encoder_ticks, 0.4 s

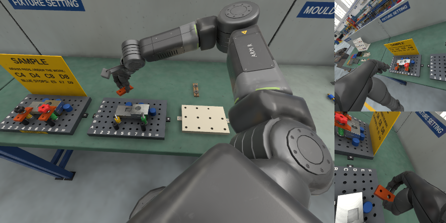R joints 107 44 -116 101 65 -50 59, 547 -184 117, 0 0 -100, 98 18 0, 23, tips 16 25 124, 23 63 125, 6 63 125, -10 42 56, -22 42 51. L joints 120 41 -72 103 87 -104 60, 429 165 427, -1 0 -100, -100 0 1, 96, tips 15 12 123, 21 -106 124, 4 -106 125, -13 -107 122, -28 -104 102. Torso joints 336. Base. Head -38 51. Camera 59 -47 541, 48 -39 -79, -62 -79 1
3262,2549,728,3200,2793,1484,2723,23,16,25,124,23,63,125,6,63,125,-10,42,56,-22,42,51,3416,2520,1226,3220,3043,866,2736,96,15,12,123,21,-106,124,4,-106,125,-13,-107,122,-28,-104,102,336,0,0,2048,1614,2631

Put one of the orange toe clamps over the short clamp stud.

3270,2555,750,3276,2861,1534,2560,8,17,48,118,22,52,122,6,52,121,-11,42,56,-21,42,51,3418,2519,1227,3218,3043,865,2734,96,15,12,123,21,-106,124,4,-106,125,-13,-107,122,-28,-104,102,336,0,0,2048,1613,2631
